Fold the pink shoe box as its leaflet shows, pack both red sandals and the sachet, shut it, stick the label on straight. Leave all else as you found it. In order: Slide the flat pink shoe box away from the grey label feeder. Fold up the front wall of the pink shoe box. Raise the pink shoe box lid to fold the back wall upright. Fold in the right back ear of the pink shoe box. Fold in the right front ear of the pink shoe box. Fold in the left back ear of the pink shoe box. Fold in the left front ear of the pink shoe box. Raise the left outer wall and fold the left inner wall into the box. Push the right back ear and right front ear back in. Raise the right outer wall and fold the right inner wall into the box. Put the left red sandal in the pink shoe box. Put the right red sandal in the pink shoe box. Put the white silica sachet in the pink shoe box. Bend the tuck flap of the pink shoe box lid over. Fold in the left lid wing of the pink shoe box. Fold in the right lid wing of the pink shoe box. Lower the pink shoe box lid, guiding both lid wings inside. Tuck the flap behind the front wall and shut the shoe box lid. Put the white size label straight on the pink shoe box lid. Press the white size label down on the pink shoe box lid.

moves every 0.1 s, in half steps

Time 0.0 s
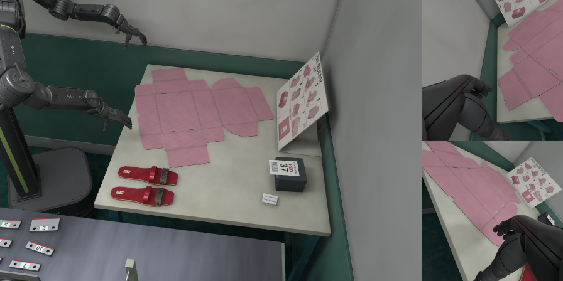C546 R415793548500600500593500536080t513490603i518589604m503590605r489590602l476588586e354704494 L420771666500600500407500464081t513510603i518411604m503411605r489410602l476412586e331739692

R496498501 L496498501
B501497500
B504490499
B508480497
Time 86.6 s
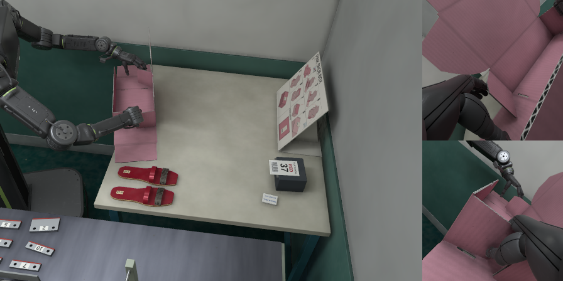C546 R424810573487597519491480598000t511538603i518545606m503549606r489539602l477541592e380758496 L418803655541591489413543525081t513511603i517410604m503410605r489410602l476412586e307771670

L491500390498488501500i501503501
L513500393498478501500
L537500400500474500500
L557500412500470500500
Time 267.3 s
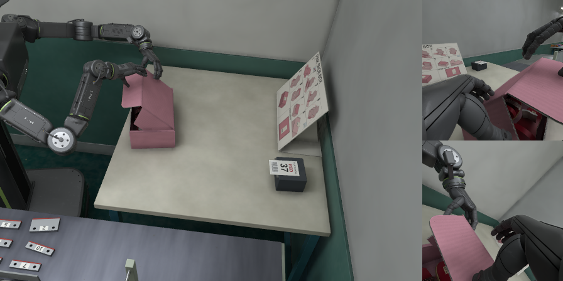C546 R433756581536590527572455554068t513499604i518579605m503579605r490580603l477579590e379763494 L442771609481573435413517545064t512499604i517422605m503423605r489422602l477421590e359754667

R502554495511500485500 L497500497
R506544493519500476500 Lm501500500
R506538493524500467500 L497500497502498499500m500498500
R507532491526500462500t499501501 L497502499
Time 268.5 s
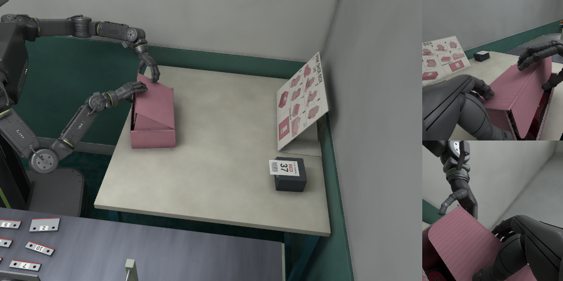C546 R434775579560566545553425540066t513500605i518580605m503579605r490580603l477579590e359785489 L439776608485586452411509545064t512499604i517422605m504422605r489422602l477421590e358751670

R483546496508500488500t498500500 L485524495533496498500m499500501
R488534496508500488500 L490518495525496499500
R492520497
Rt498501499
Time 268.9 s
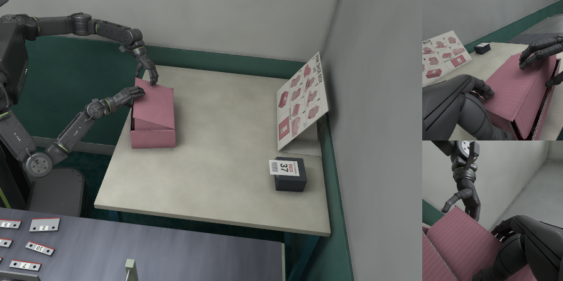C546 R432780579563561548549421537068t513499605i518580605m503579605r490580603l477579590e352791490 L437779608486592463410504544065t512499604i517422605m504421605r489422602l477421590e358748671

Lm499502500
hold
Lm499503500
R500498500 L497502499
R490494495t498500501 L492508497509498501500
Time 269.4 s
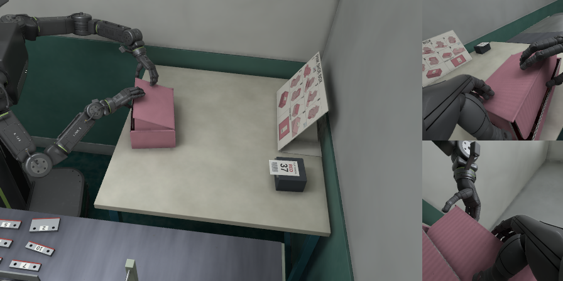C546 R432780579563561548549421537067t513499604i518580605m503579605r490580603l477579590e351791490 L437779608486592463410504544064t512499604i517422605m503421605r489422602l477421590e358748671

R477486490 L486516492519496499500
R461476483 L486520490525496499500
R452468475t498503500 L486522492526496501500m499504500
R452466469497500503500t500501500e491480452 L489520493523498500500
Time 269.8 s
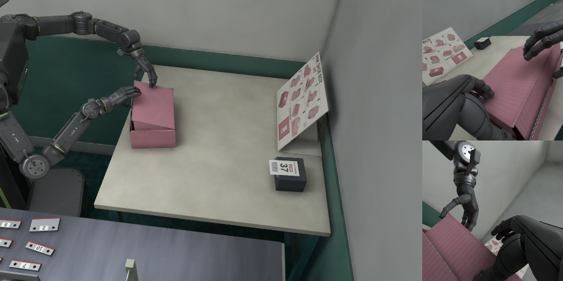C546 R428778577563561548549421537068t511499605i518580605m503579605r490580603l477579590e349791487 L436781607488595473409500542065t512499604i517422605m503420605r489422602l477421590e359746671

R461468459494500507500t501500500e502464444 L490518495522500500500m500505500
R482472447487500516500 L492518497518500502500m500506501
R502476437481498524500 L492516497515500501500m500507501
R517478427477498530500 L492514497513500501500
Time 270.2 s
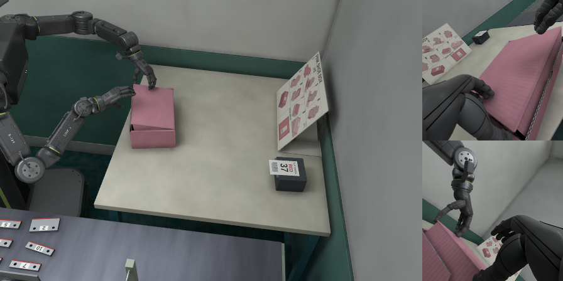C546 R424773569559567544554426541067t512499605i518580605m503579605r490580603l477579590e350784477 L435784607488598483409496541065t512499604i517422605m503420605r489422602l477421590e360745670

R525480424476498533500 L493512498511500502500m500507500
R526480422474498533500 L493510498511500502500m500507500
R526482422474500533500 L495510498511500500500
R526482426476500533500 L495510498511500500500
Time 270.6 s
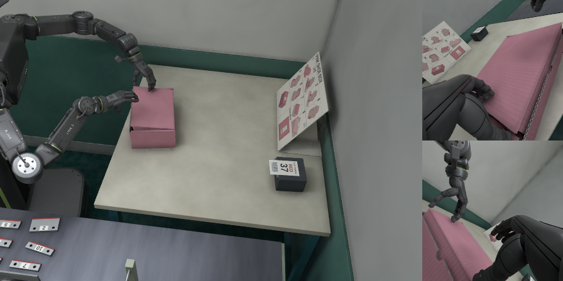C546 R427771557545582535565443550068t512499605i518580605m503579605r490580603l477579590e357767466 L435785607488599489409494541064t512499604i517422605m503423605r489422602l477421590e361745669

R522484434479500529500 L495514498511500500500
R514486452484498521500 L495518498511500502500
L495524498513500501500
R500494489 L496522500m500503501
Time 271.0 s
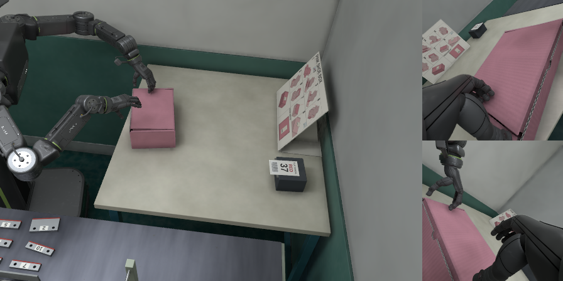C546 R430770548534590527571457555068t512499605i518580605m503579605r490580603l477579590e358757462 L435787606489599495409492541063t512499604i517422605m503425605r489422602l477421590e362744668

hold
hold
Lm500501500
hold
L496504501m500500501
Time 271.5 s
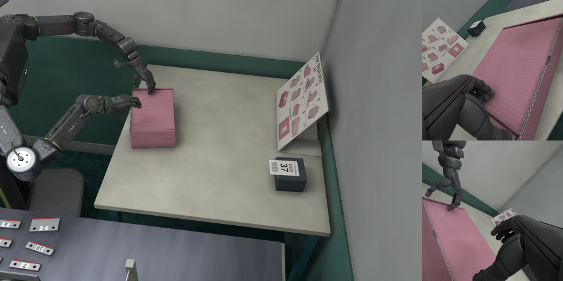C546 R430769547533591526571458556068t512499605i518580605m503579605r490580603l477579590e359757462 L435789606489599498409491540063t512499604i517422605m503425605r489422602l477421590e362745667

hold
Lm500499500
L496498501m500499500
L497474503m500499500
L498442505499500498500m500498500
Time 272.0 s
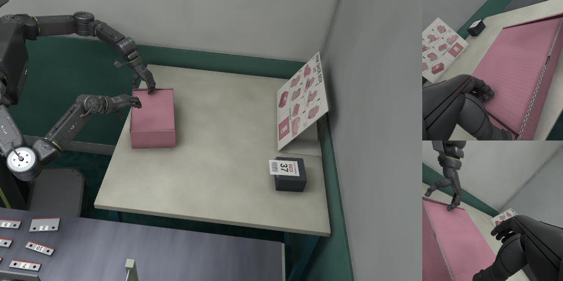C546 R430769547533591526571458556068t512499605i518580605m503579605r490580603l477579590e359757462 L434788607488599498409490540063t512499604i517422605m503424606r489422602l477421590e362745667

L505422502498498490500
L514420497496496478500
L522432490494492468500
L530444484491490459500e495492508
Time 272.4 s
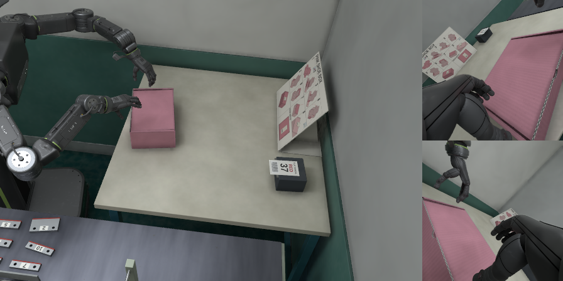C546 R430769547533591526571458556068t512499605i518580605m503579605r490580603l477579590e359757462 L437777606497600496408499539064t512499604i517422605m503422605r489422602l477421590e362741669

L533452481491488454500
L533460481491488454500
R498500501 L524470485493492464500
hold
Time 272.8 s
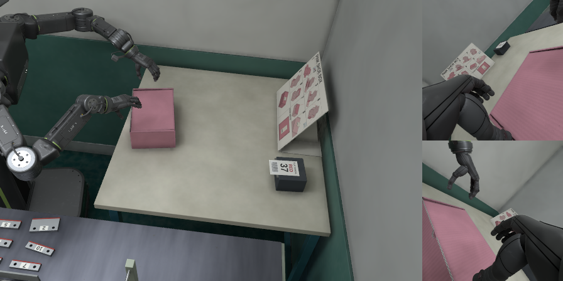C546 R430769547533591526571458556068t512499605i518580605m503579605r490580603l477579590e359757462 L443770603521598492408522532064t512499604i517422605m503422605r489422602l477421590e361741670

hold
hold
hold
hold
B502498502
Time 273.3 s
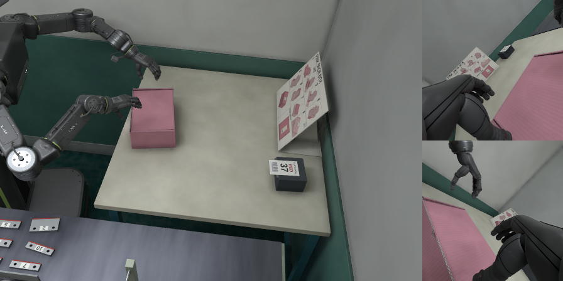C546 R430770547533591526571458556068t512499605i518580605m503579605r490580603l477579590e359757462 L444769603525597492409526532064t512499604i517422605m503422605r489422602l477421590e361742670

B507493508
B515486517
B524477526
B533470535
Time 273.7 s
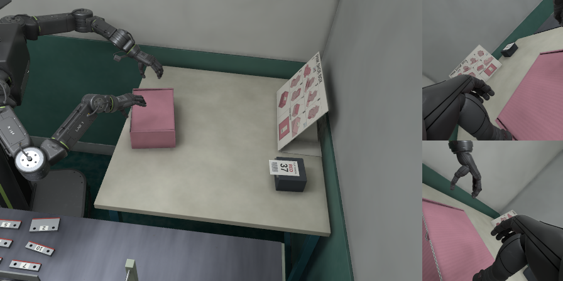C546 R436769549533591527569458559068t512499605i518580605m503579605r490580603l477579590e369757461 L447769605525596492408526528064t512499604i517422605m503422605r489422602l477421590e363742668

B540463543
B546459549
B550455553
B552454555
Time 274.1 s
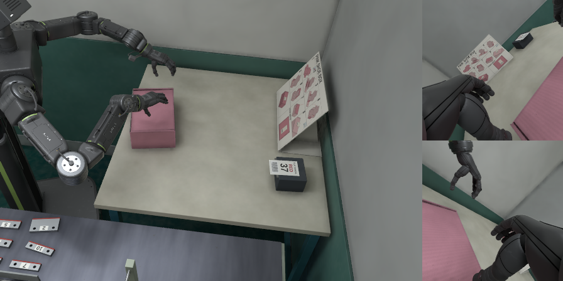C546 R459770555528591532560458567068t512499605i518580605m503579605r490580603l477579590e403757459 L462769612526597496405526515064t512499604i517422605m503422605r489422602l477421590e369742664

B552454555
B551455554
B548457551
B544461546
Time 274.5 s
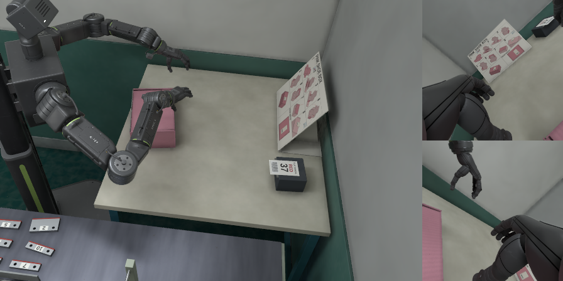C546 R483770566523591536549458576068t512499605i518580605m503579605r490580603l477579590e442757462 L477770623526597500403526501064t512499604i517422605m503422605r489422602l477421590e377742660

L494498502 B537467540
B529473532
B521480523
B512489513
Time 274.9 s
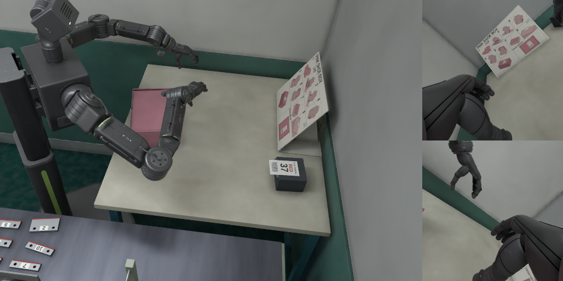C546 R496770575519591538542458580068t512499605i518580605m503579605r490580603l477579590e466757467 L486770631526597502404526491064t512499604i517422605m503422605r489422602l477421590e382742658

hold
hold
hold
hold
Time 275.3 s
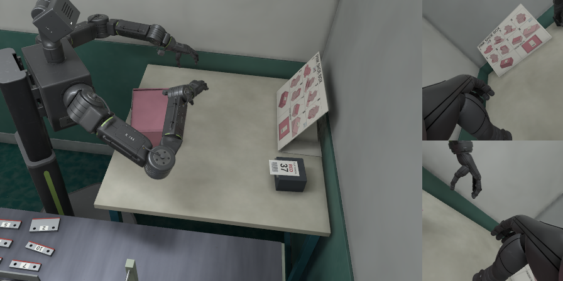C546 R496769576520591538541457581068t512499605i518580605m503579605r490580603l477579590e468757468 L485769632526596503404526490064t512499604i517422605m503422605r489422602l477421590e382742658

hold
hold
hold
hold
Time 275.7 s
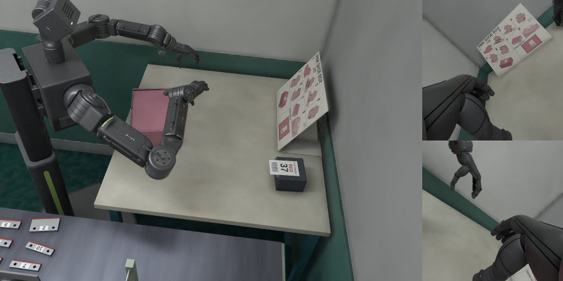C546 R497770576519591538541458581068t512499605i518580605m503579605r490580603l477579590e468757468 L486770632526597503404526491064t512499604i517422605m503422605r489422602l477421590e382742658

hold
hold
hold
R517498470503512492500t501504500i500496500m500495500r500496500l500495502
R534496442508524486500t501510500i500490500m500489500r500491500l500489502
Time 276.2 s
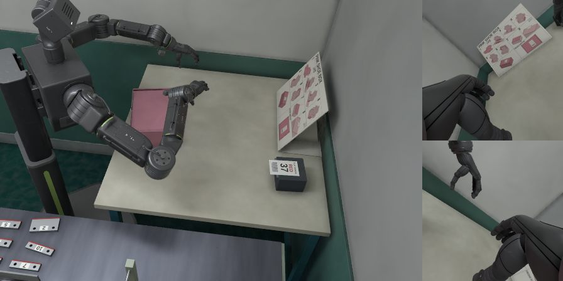C546 R497770575520590538542457580066t512500605i518579605m503578605r490579603l477578591e467757468 L486770632526597503404526490064t512499604i517422605m503422605r489422602l477421590e382742658

R550496417512536481500t500511500i500489500m500488500r500489500l500488501
R553496409513540478500t500511500i500489500m500488500r500489500l500490500
R557498408513542478500t500510500i500490500m500495500r500490500l500497499
R558498410512542476500t500503500i500495500m500495500r500495500l500497500
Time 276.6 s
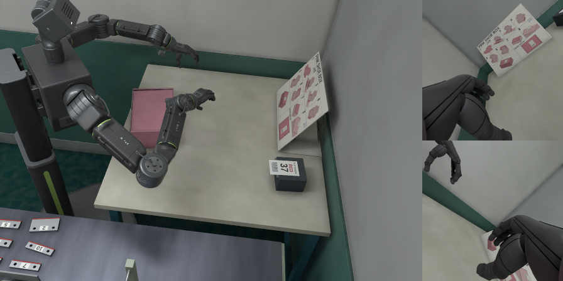C546 R506769562537585538552447567038t513513605i518564606m503564605r490565603l477565592e461755457 L486769632526597503404526491064t512499604i517422605m503422605r489422602l477421590e382742658

R558498410512542476500t500503500i500497500m500497500r500497500
R558496410512540476500i500498500m500499500
R557496408513540478500t500509498i500494499m500498499
R559496407513542478500t500502500i500499500m500499500e469496469
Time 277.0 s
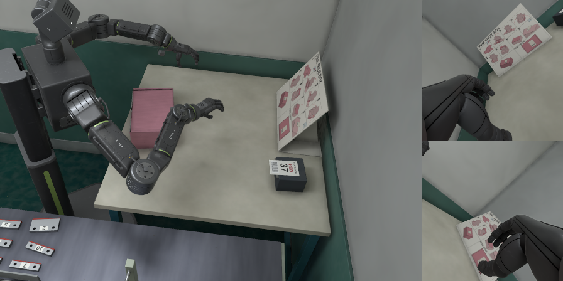C546 R517768548555577534558437551030t513518604i517560605m503562605r490562603l477563592e455754449 L486770632526597503404526491064t512499604i517422605m503422605r489422602l477421590e382742658

R559498407512542476500i500501500e472502476
R560498409512544476500e477510483
R560498409512544476500e477522490
R560498409513544478500
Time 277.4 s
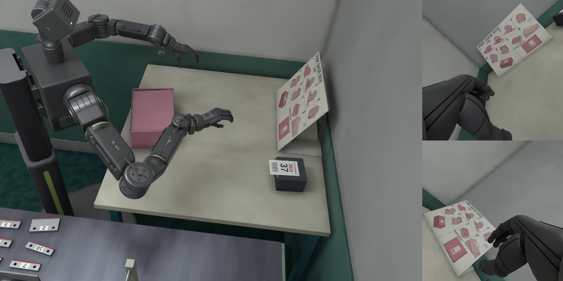C546 R527768533570567525559426533030t513518605i518561605m503561605r490562603l477563592e451754445 L486770632526597503404526491064t512499604i517422605m503422605r489422602l477421590e382742658

R561498406513544478500
R563500406512544476500
R563508408512542476500
R565516411513542478500e486562526
